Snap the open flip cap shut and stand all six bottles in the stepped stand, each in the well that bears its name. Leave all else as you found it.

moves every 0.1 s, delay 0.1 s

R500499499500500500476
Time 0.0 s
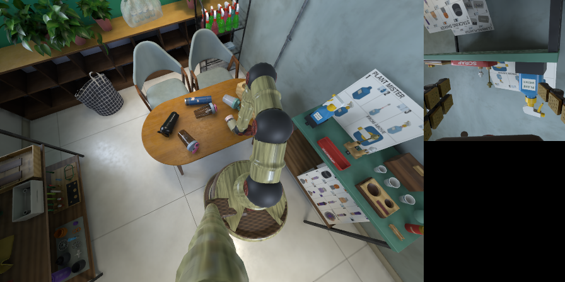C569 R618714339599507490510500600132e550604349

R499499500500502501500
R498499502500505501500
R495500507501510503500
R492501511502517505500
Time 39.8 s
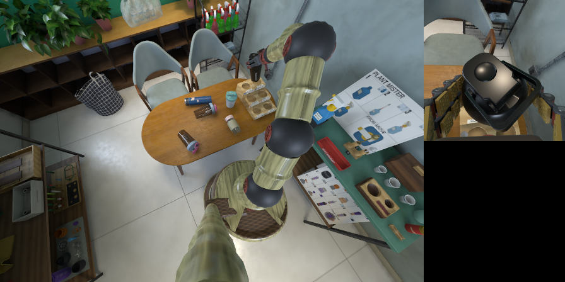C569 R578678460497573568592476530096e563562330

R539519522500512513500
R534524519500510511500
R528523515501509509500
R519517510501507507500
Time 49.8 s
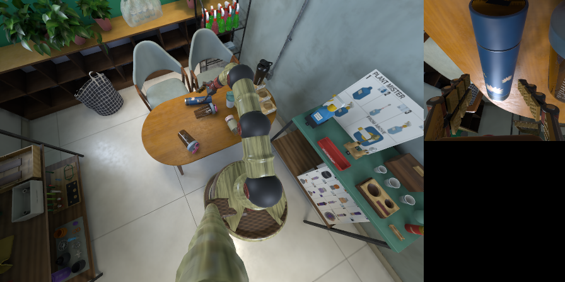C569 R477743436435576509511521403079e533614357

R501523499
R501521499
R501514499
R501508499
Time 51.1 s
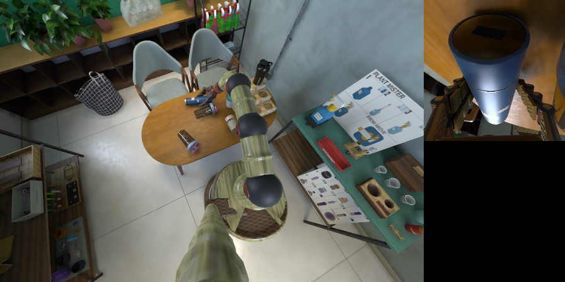C569 R477756437435576509511521403069e533626359

R501498499500500500460
R501498499500500500490
R501498499501500500490
R501498498501500500490
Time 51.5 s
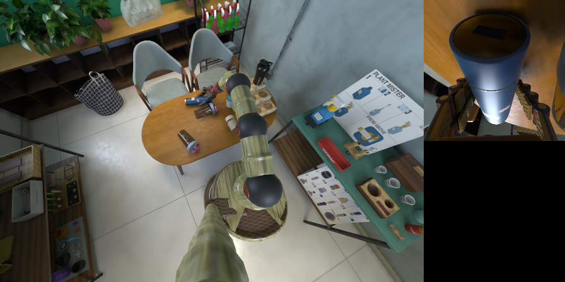C569 R477755437435576509511520403064e533626359

hold
R501498499
hold
hold
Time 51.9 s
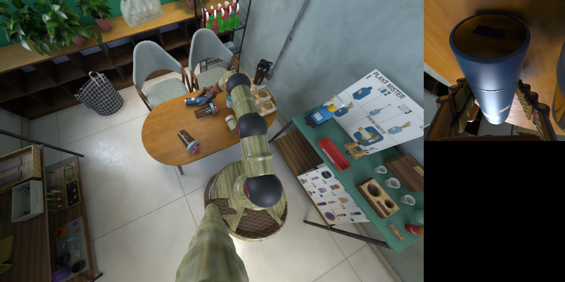C569 R477755437435576509511521403064e533626359

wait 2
R501488499
R501478499
R501468500
R501467498
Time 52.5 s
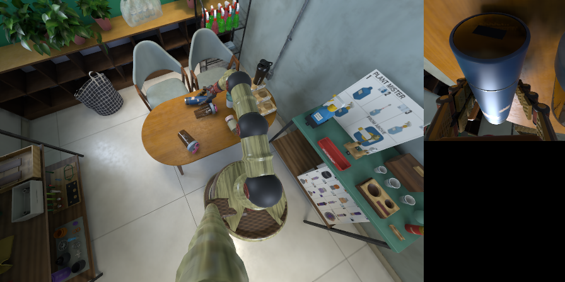C569 R477752436436576510511521403064e533622358

R501472499
R500480499
R500490499
R501495500
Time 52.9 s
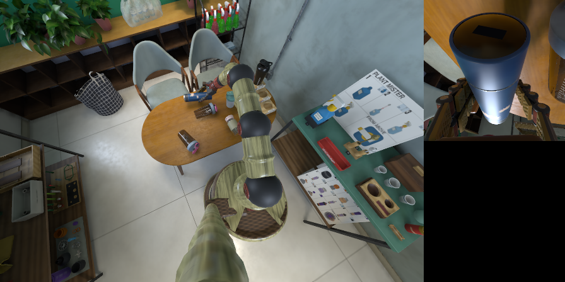C569 R477741437436576509511521403064e533613357

hold
R501496499500500501500
hold
R502496499
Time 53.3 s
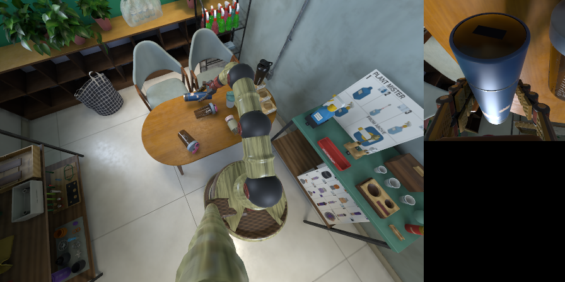C569 R477740436435576509511521403064e533612357

R505494500502499499500
R510489501504498497500
R518481503507497493500
R527473504511496490500
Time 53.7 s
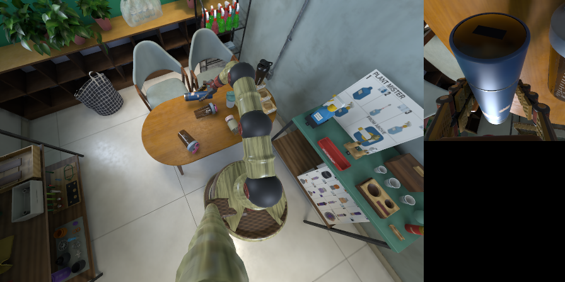C569 R479739437437577510513524404064e534610356

R535466506513494488500
R540462507515493486500
R542461509515493484500
R542461509515493484500
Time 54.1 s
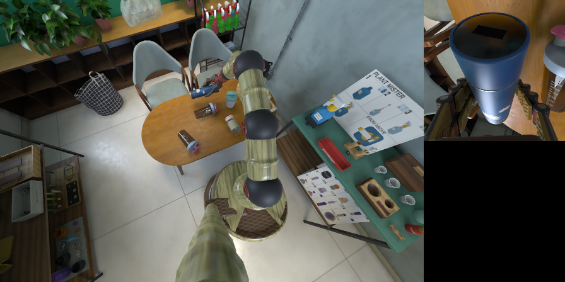C569 R492726440450584522526538411064e537593351

R542461509515493484500
R543461509515493483500
R543460508514493483500
R543460509514493483500
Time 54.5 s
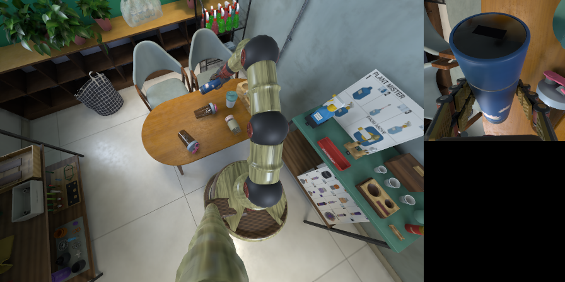C569 R510710444467587537545549425064e541576343

R543461509514493483500
R543463508514493482500
R544469508513493482500
R543477508512493482500
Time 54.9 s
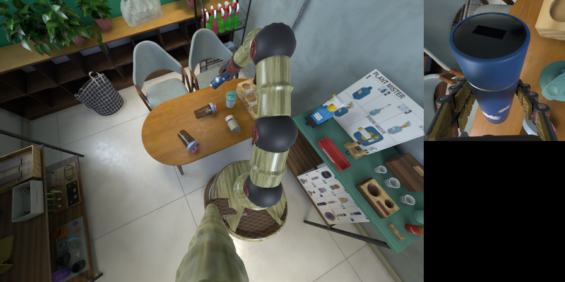C569 R528694449485584552565548442064e544564335

R543488508511493482500
R544496508509494482500
R544503507507494482500
R544509507506494482500
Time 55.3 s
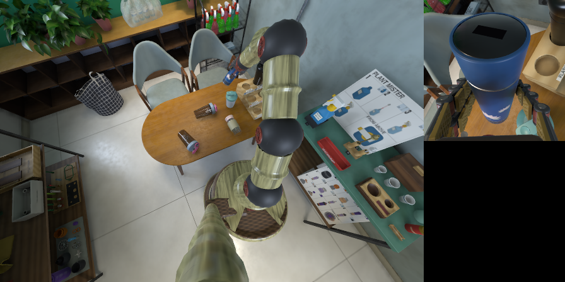C569 R546688453500577564582537457064e548562333

R544516507505494482500
R542519506504494482500
R538521505504494483500
R531520505504494485500
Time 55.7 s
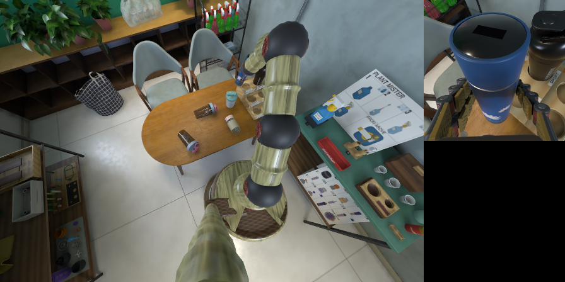C569 R564695457513570570593516467064e553567338

R522514503504496489500
R513508501503497493500
R505502499
hold
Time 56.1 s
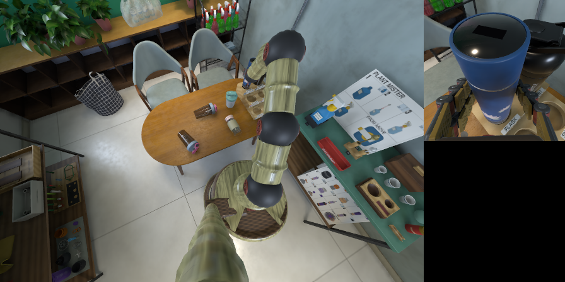C569 R574702459519564575597501474064e556574342

hold
hold
hold
R499498499
hold
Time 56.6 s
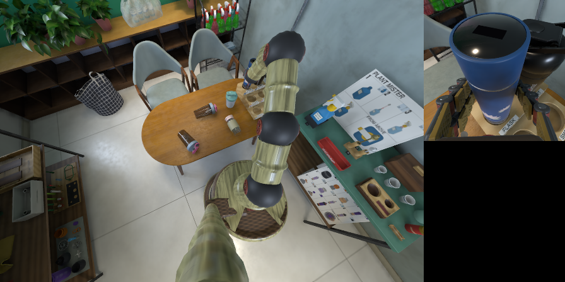C569 R574702459519564575597501475064e556574342

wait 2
R500499499501500499500
R500501500
R500503500501500500500
R500503500
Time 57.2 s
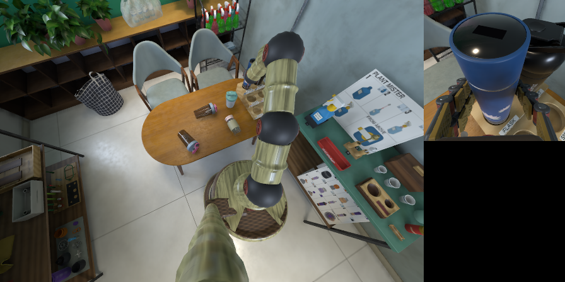C569 R574703459520563575597500475064e556575343

R500503499501500500500
R500502498
R500503498
R500503499
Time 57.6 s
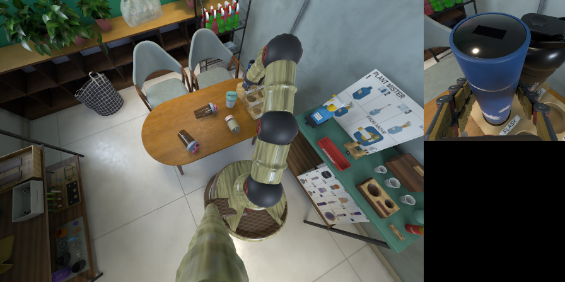C569 R574706459520562576597501475064e556577344

R500504499
R500503499
R500504498
R500503498
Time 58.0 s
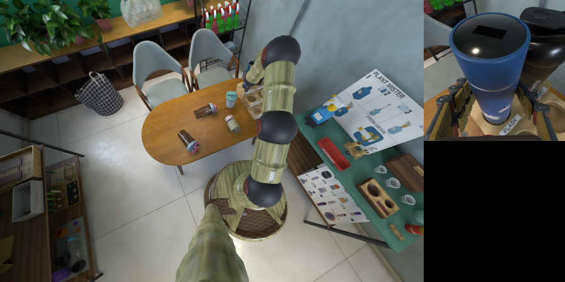C569 R574708459520562576597500475064e556579345

R500503498
R500502499
R500503499
R500505499
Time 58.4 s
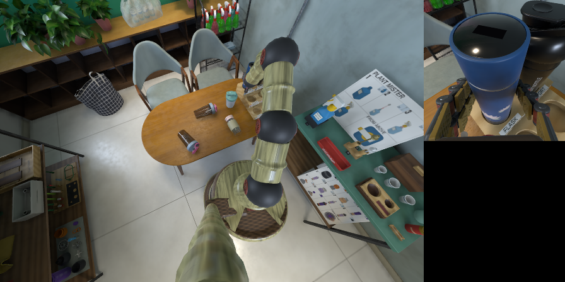C569 R574710459520562576597500475064e556581346

R500507498
R500498498
hold
hold
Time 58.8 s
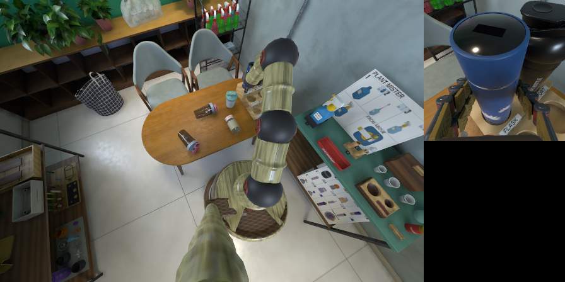C569 R574710460520562576597501475064e557581347

hold
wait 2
R500499499500500500514
hold
hold
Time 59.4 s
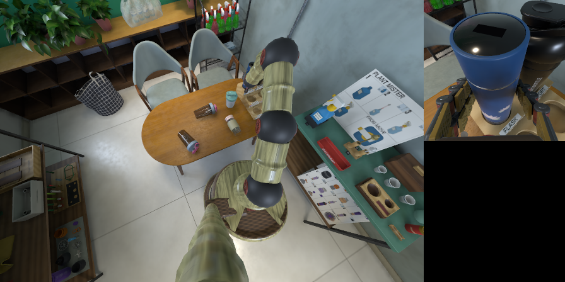C569 R574710460520562576597501475064e556581346

hold
R500498499
hold
hold
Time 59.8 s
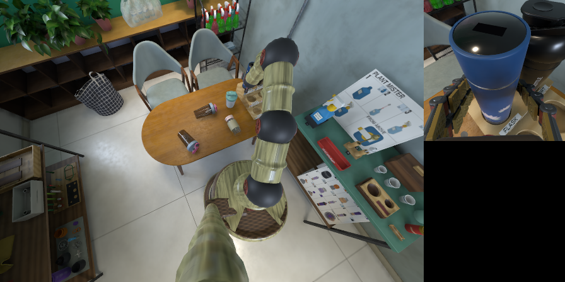C569 R574711459520562576597500475078e556581346

hold
R499497497
R498496492
R495495482498499500500
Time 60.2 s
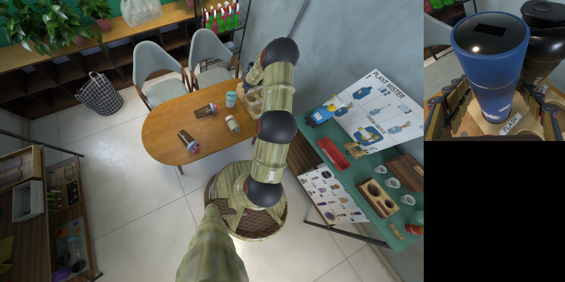C569 R574710459520562576597501475078e556581346

R492493470496498501500
R488494462492497502500
R486498458486495503500
R485502459481493503523
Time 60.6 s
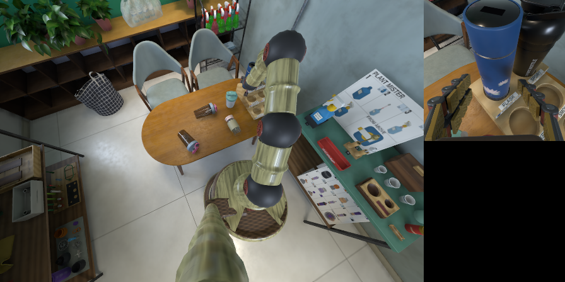C569 R570708446516569571598500478078e556573341

R486507462479492504500
R487508467480492504500
R490506474484494503500
R492505478487495502500
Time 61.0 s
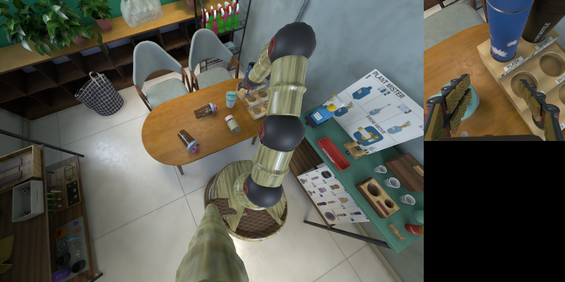C569 R563711431505586550599500489082e556565336

R493505478487495502500
R491506474485494501500
R488508468482492501500
R487509464479491500500
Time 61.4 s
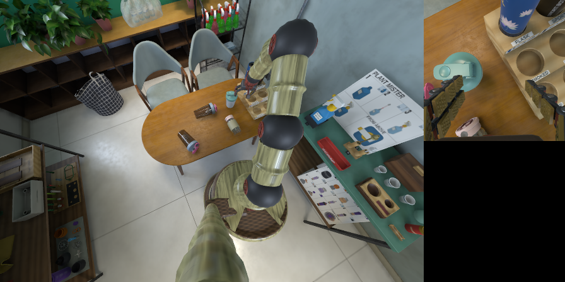C569 R559714421500595531600501498101e556564336

R486509464478491499500
R486508464478490498500
R486509464477490498500
R486509464477489496500
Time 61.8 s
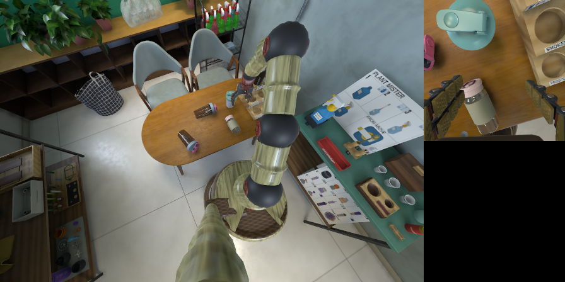C569 R554719405499600500599501512101e553566338

R486509463476487495500
R486512463475487493500
R487518465475488492500
R488524468476490492500
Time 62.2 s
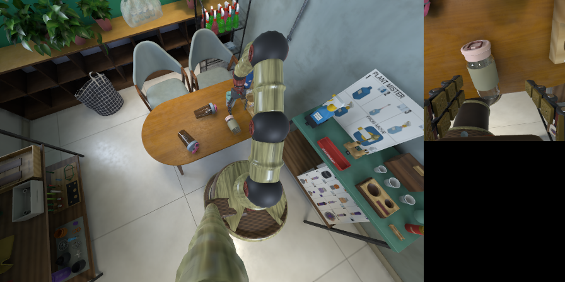C569 R548724390511593466595500531101e545576345

R490527472479493492500
R493522480485496494500
R496514487491498496500
R499506493496499498500
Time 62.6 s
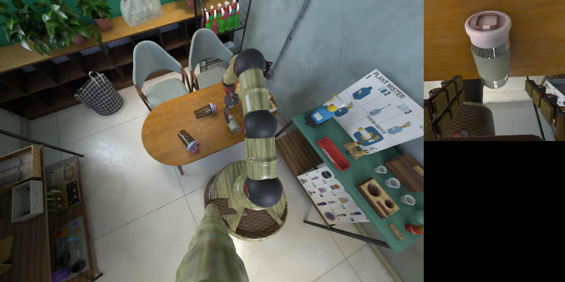C569 R544734379524579444592500540101e537594353

hold
hold
hold
hold
hold
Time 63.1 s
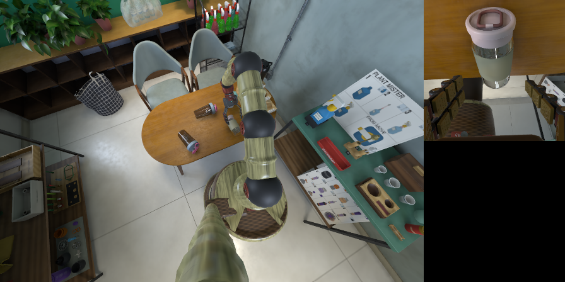C569 R544736378526578442592500540101e536598354

hold
hold
R502502499499499500500
R503507499499498500500
R503514499500498500500
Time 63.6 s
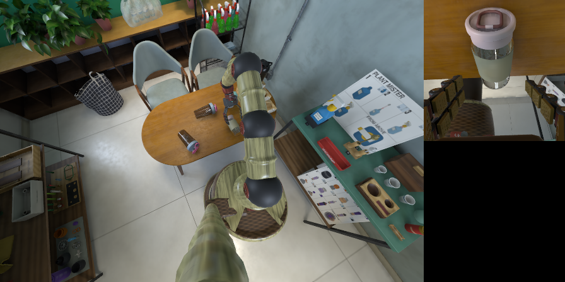C569 R544737378526577442591500541101e536599355

R502519499500498501500
R501524499
R501526499
R501525499501500500500
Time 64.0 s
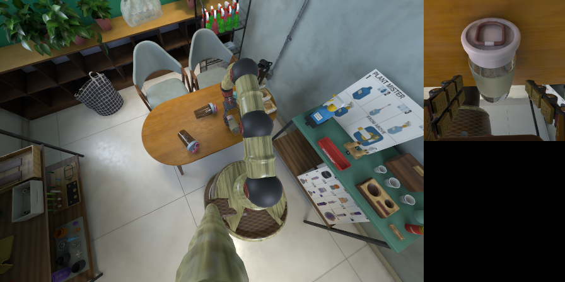C569 R545746378527577442590501543101e535606357

R501522499
R501515499
R501508499
R500502500
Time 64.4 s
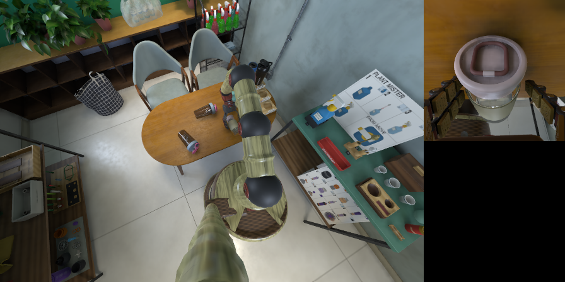C569 R545755378527577442590501543101e535614358

R500500499
hold
R501499499500500500460
R501498499500500500460
R501498499500500500460
hold
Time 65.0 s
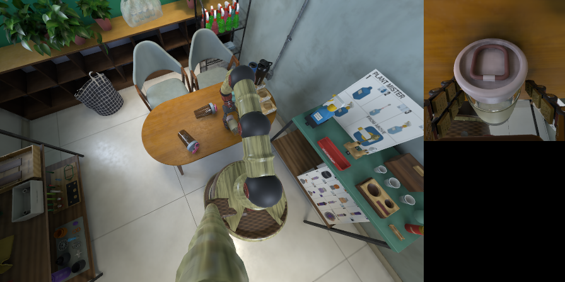C569 R545756378527577442590500543101e535615358

hold
R501499499500500500460
R501499499500500500460
R500498499500500500460
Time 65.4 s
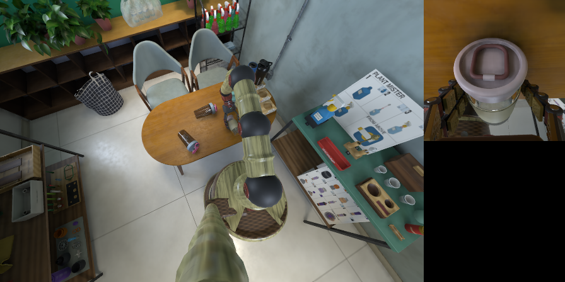C569 R545756378527577442590500543080e535615358

R500498499500500500490
R501498499500500500490
R501498500500500500490
hold
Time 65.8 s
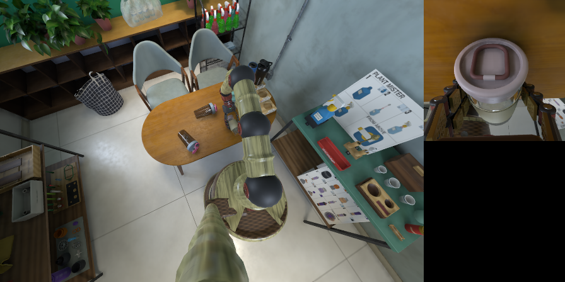C569 R545756378527577442590500543074e535615358

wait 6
R501498499
hold
hold
R501488499
R501478499
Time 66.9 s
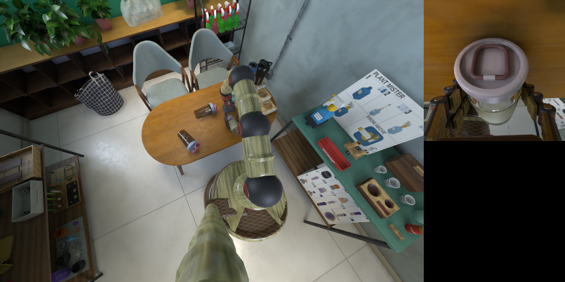C569 R545755378527577442590500543074e535616358

R500470499
R500469499
R501474500
R501482499
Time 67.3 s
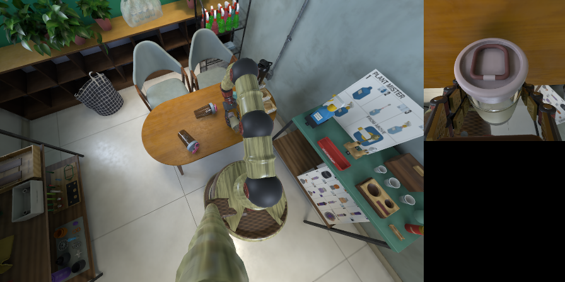C569 R545744378527577443590500543074e535606356

R501490499
hold
hold
hold
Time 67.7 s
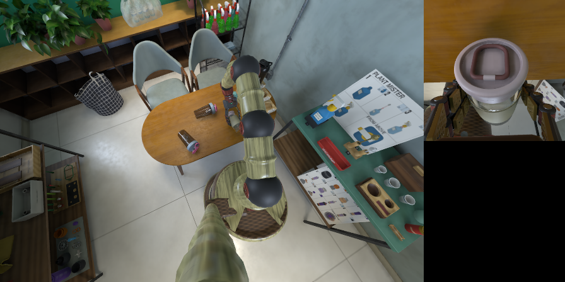C569 R545740378527577442590500543074e535602355

R505497502503501501500
R511495505507502501500
R520491510513504502500
R528489515518506502500
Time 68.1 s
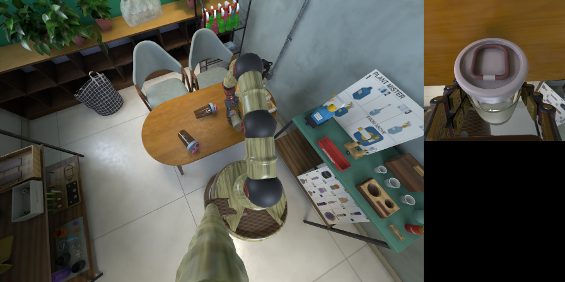C569 R548740380525581447591498541074e537599354

R537486521522508503500
R543484524525508503500
R546482526526509503500
R546482526526509503500
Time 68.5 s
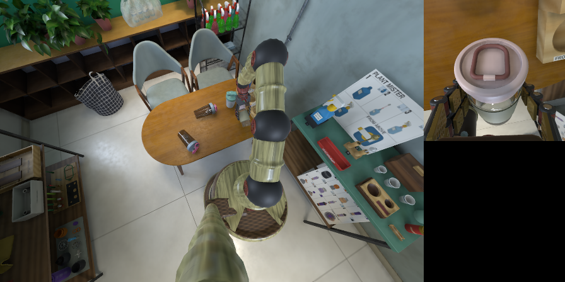C569 R564734390517595475596491527074e550583348

R546483526527509502500
R545483526527509502500
R545482525526509502500
R542483524525509503500
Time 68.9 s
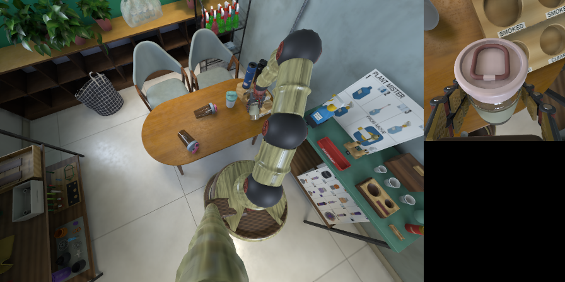C569 R584728402511599512599488509074e564571339

R532487519520506502500
R524492513513504500500
R517495510510504500500
R515495509509503501500
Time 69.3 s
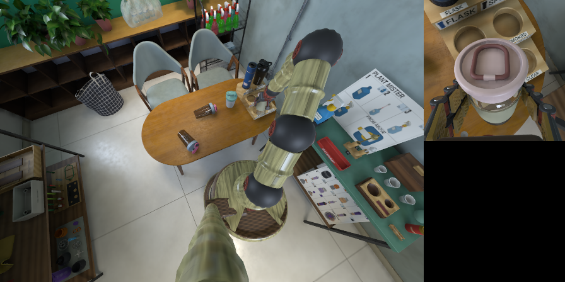C569 R597724409511593536599489496074e574568334

R516495508509503501500
R522498512513504502500
R533504519520507502500
R539509521524509502500
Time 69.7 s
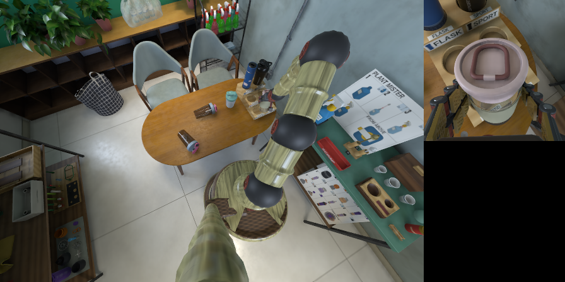C569 R606723415512585551599493488074e580569335

R537513519523508501500
R529513515518507500500
R519509509513505499500
R510503505508503499500
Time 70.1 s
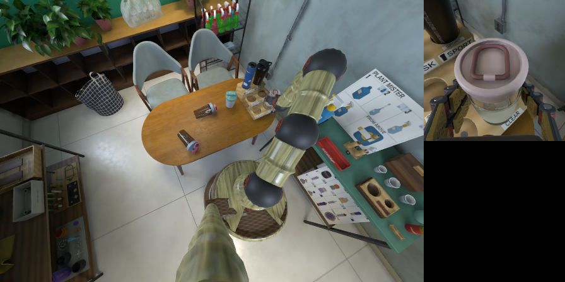C569 R619729423517567572597501476074e591584337

hold
hold
R500498499
Re501501508
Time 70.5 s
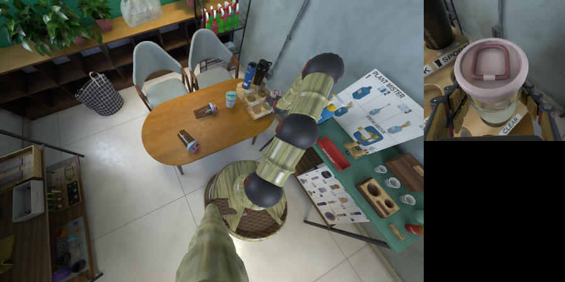C569 R621730424519563575597501475074e593588339

hold
hold
R499499500
R499501500500501499500
R498502501
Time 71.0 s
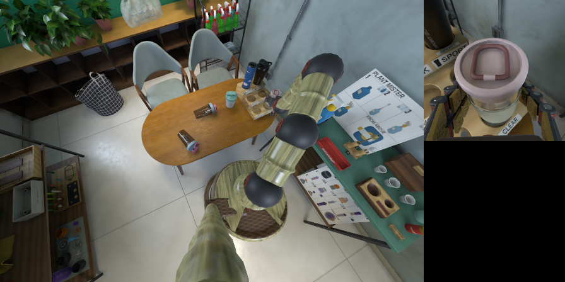C569 R621731424519563575597501475074e593588339

R498503500
R499503499
R499503499
R499503499
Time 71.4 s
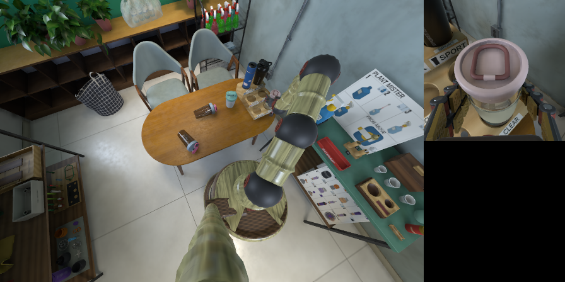C569 R621733424520563575597500474074e592590340

R499504499
R499504499
R499503499
R500502499
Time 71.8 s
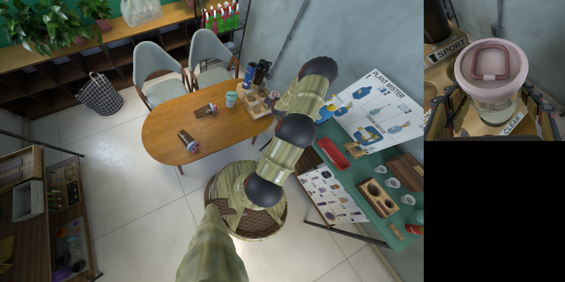C569 R621736424520563575597500474074e593592341

R500503499
R499504499
R499504498
R499504498
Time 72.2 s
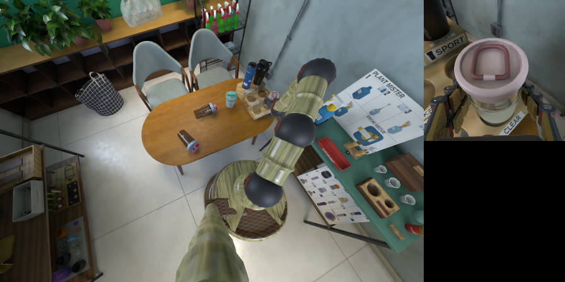C569 R621738424520563575597500474074e593594341

R499504499
R499498499
hold
hold
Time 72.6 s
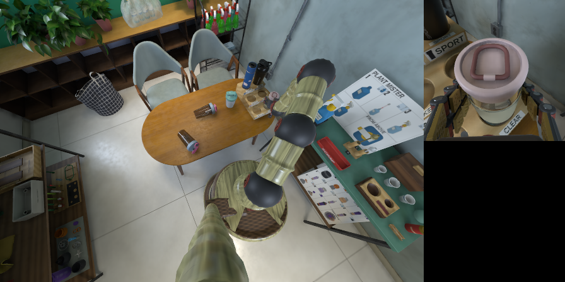C569 R621738425520563575597500474074e593595342

hold
hold
hold
R499498499500500500514
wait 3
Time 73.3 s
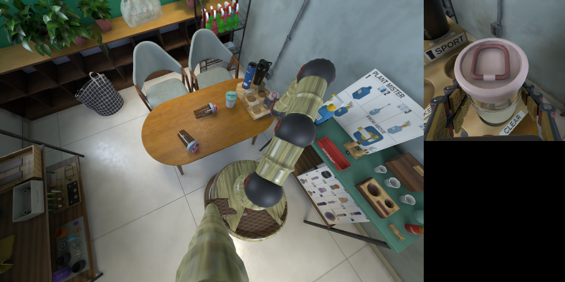C569 R621738424520563575597500474074e593595341

hold
R500498499
hold
R499496496
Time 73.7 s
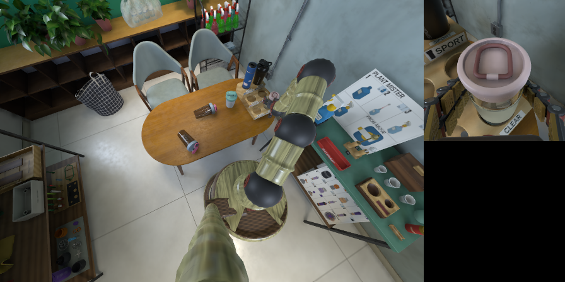C569 R621738424520563575597500474088e593595341

R497493493
R495488485
R493482477
R490477472501499499500
